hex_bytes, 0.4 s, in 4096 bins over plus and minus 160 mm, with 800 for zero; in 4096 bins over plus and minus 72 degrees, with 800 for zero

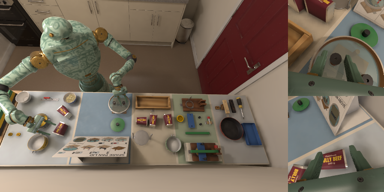R -597 998 191, 67 71 -20, -27 -1 -96, 60. L -113 1057 428, 28 71 -65, -92 0 -39, 39. Base. Camera 1139, 5 91 42, 100 -5 0

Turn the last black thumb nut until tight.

80080080080080080074F7FC8088178236917CDA48800800800
